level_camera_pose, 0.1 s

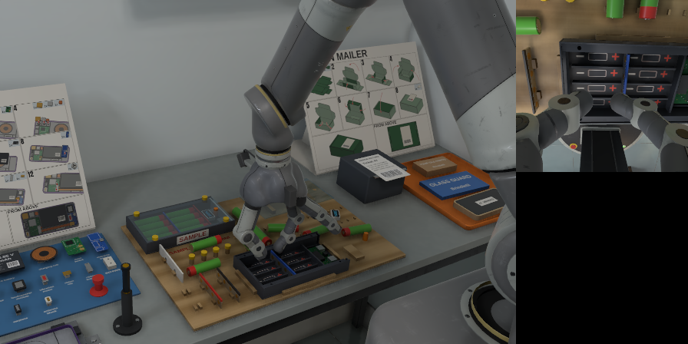R 70 640 924, 6 100 4, 86 -7 51, 17, tips 0 -22 176, 30 123 158, 0 19 178, -30 124 157. Camera 720, 3 47 88, 100 -7 0
R517660481506600504586493551017t500500500i500500500m500500500r500500500

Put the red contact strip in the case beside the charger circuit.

R505660473508600504585491551017i500502499r500500501
